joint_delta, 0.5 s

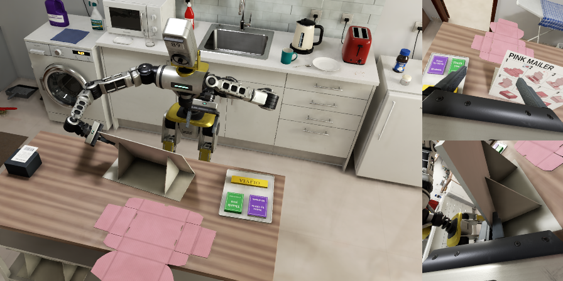R joints 75 55 -73 70 -38 90 -55, 474 -231 159, -20 86 -48, 86 -8 -50, 3. L joints 114 57 -77 127 -102 93 68, 439 200 327, 71 0 -71, 0 -100 0, 110. Torso joints 429. Base. Camera 1682 558 1373, -73 -18 -65, -26 96 3

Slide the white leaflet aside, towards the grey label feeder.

R494572502455507585437498 L498502499504497498502500 T502 B500500500
